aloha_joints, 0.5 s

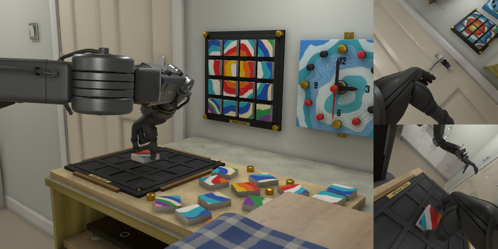R joints 88 51 -94 94 122 -68 -68, 486 -162 71, 0 -1 -100, -21 98 0, 31, tips 13 9 105, 12 66 105, 5 38 53, -8 35 48, -18 35 43. L joints -21 53 22 128 21 -32 37, 500 380 129, 71 0 -71, -71 0 -71, 81, tips 13 10 103, 18 -89 104, 3 -90 105, -11 -90 102, -24 -88 86. Torso joints 628. Base. Camera 68 -1014 344, 52 83 -21, 84 -54 -1
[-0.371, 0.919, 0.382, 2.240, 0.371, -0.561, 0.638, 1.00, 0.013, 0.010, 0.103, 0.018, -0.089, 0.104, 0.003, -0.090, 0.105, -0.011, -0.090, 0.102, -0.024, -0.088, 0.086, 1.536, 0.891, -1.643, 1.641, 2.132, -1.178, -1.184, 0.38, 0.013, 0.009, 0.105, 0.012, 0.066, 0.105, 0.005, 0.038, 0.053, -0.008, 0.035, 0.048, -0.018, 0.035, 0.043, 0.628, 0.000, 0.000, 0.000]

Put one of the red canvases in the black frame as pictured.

[-0.371, 0.919, 0.383, 2.240, 0.372, -0.560, 0.638, 1.00, 0.013, 0.010, 0.103, 0.018, -0.089, 0.104, 0.003, -0.090, 0.105, -0.011, -0.090, 0.102, -0.024, -0.088, 0.086, 1.513, 0.868, -1.643, 1.632, 2.127, -1.173, -1.211, 0.19, 0.013, 0.022, 0.103, 0.014, 0.054, 0.103, 0.005, 0.038, 0.053, -0.009, 0.036, 0.047, -0.018, 0.035, 0.043, 0.628, 0.000, 0.000, 0.000]
